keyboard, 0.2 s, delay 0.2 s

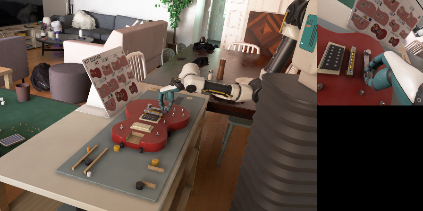R 79 525 1196, 0 100 -1, -76 1 65, 11, tips 13 33 124, 23 59 124, 5 60 124, -10 43 56, -22 41 51. Base. Camera 604, 3 40 92, 100 -9 0

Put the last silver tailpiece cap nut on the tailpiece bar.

> e23 x11
